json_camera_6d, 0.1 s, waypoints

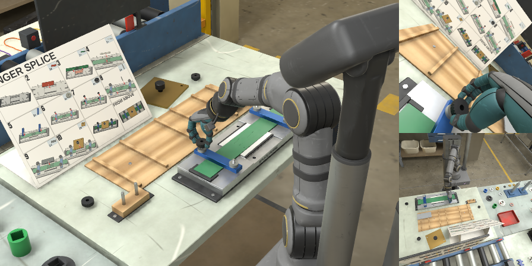R 5 22 1491, 3 82 58, -70 -40 59, 25, tips 12 19 105, 20 56 105, 5 57 105. Base. Camera 953, -2 -81 -58
{"arm": {"position": [0.005, 0.022, 1.491], "rotation": [-0.715, 0.419, -0.560, -0.699, -0.400, 0.593], "gripper": 0.025, "thumb": [0.012, 0.019, 0.105], "index": [0.020, 0.056, 0.105], "middle": [0.005, 0.057, 0.105]}, "base": [0.000, 0.000, 0.000]}

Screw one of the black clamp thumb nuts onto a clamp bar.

{"arm": {"position": [-0.009, 0.020, 1.493], "rotation": [-0.721, 0.418, -0.553, -0.693, -0.406, 0.596], "gripper": 0.032, "thumb": [0.012, 0.016, 0.104], "index": [0.020, 0.061, 0.105], "middle": [0.005, 0.062, 0.105]}, "base": [0.000, 0.001, 0.000]}
